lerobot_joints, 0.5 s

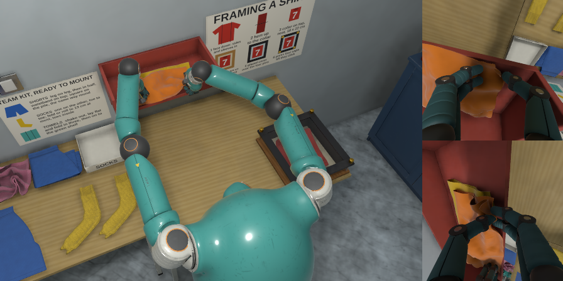R joints 96 33 -56 68 60 -85 -130, 665 -66 359, 56 2 -83, -83 -2 -56, 0, tips 0 -3 142, 12 5 144, -12 5 144. L joints 104 27 -61 27 -102 91 121, 678 158 349, 24 -1 -97, -17 98 -5, 33, tips 0 25 145, 12 -24 146, -12 -24 146. Torso joints 487. Base. Camera -374 307 1491, 53 -25 -81, -41 -91 1
{"right_j1.pos": 95.5, "right_j2.pos": 33.1, "right_j3.pos": -55.6, "right_j4.pos": 67.9, "right_j5.pos": 59.8, "right_j6.pos": -85.3, "right_j7.pos": -130.3, "right_grip.pos": 0, "right_thumb_x.pos": 0.0, "right_thumb_y.pos": -2.5, "right_thumb_z.pos": 141.6, "right_index_x.pos": 11.5, "right_index_y.pos": 4.6, "right_index_z.pos": 144.4, "right_middle_x.pos": -11.5, "right_middle_y.pos": 5.1, "right_middle_z.pos": 144.3, "left_j1.pos": 104.4, "left_j2.pos": 27.4, "left_j3.pos": -61.0, "left_j4.pos": 26.9, "left_j5.pos": -102.2, "left_j6.pos": 91.5, "left_j7.pos": 120.9, "left_grip.pos": 26, "left_thumb_x.pos": 0.0, "left_thumb_y.pos": 25.4, "left_thumb_z.pos": 145.3, "left_index_x.pos": 11.5, "left_index_y.pos": -24.2, "left_index_z.pos": 146.2, "left_middle_x.pos": -11.5, "left_middle_y.pos": -24.3, "left_middle_z.pos": 146.3, "t1.pos": 486.6, "forward.pos": 0.0, "left.pos": 0.0, "turn_left.pos": 0.0}

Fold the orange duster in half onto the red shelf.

{"right_j1.pos": 95.6, "right_j2.pos": 33.1, "right_j3.pos": -55.6, "right_j4.pos": 67.9, "right_j5.pos": 59.8, "right_j6.pos": -85.4, "right_j7.pos": -130.2, "right_grip.pos": 0, "right_thumb_x.pos": 0.0, "right_thumb_y.pos": 13.1, "right_thumb_z.pos": 132.4, "right_index_x.pos": 11.5, "right_index_y.pos": -9.1, "right_index_z.pos": 137.2, "right_middle_x.pos": -11.5, "right_middle_y.pos": -8.9, "right_middle_z.pos": 137.2, "left_j1.pos": 104.9, "left_j2.pos": 25.8, "left_j3.pos": -61.2, "left_j4.pos": 24.6, "left_j5.pos": -102.4, "left_j6.pos": 91.0, "left_j7.pos": 120.3, "left_grip.pos": 0, "left_thumb_x.pos": 0.0, "left_thumb_y.pos": -0.4, "left_thumb_z.pos": 135.6, "left_index_x.pos": 11.5, "left_index_y.pos": -3.9, "left_index_z.pos": 140.1, "left_middle_x.pos": -11.5, "left_middle_y.pos": -3.8, "left_middle_z.pos": 140.4, "t1.pos": 486.4, "forward.pos": 0.0, "left.pos": 0.1, "turn_left.pos": 0.0}
